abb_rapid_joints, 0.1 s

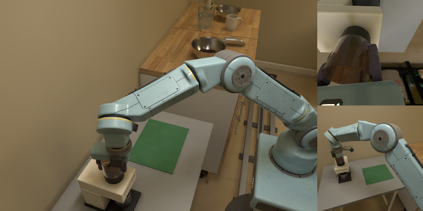R joints -23 48 23 63 -42 85 -84, 588 361 210, 0 1 -100, -97 -25 0, 59. Torso joints 512. Base. Camera 340 717 813, 27 -71 -65, -94 -35 0
MoveAbsJ [-23.5,48.1,22.5,63.2,-41.6,84.8,-84.5], vmax, fine, tool0;
g_MoveTo 59.0;
Set_torso [511.9];
Set_base [0.0,0.0,0.0];

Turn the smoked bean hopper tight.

MoveAbsJ [-27.3,49.0,16.9,59.9,-38.0,86.4,-60.7], vmax, fine, tool0;
g_MoveTo 49.4;
Set_base [0.0,-0.1,0.0];
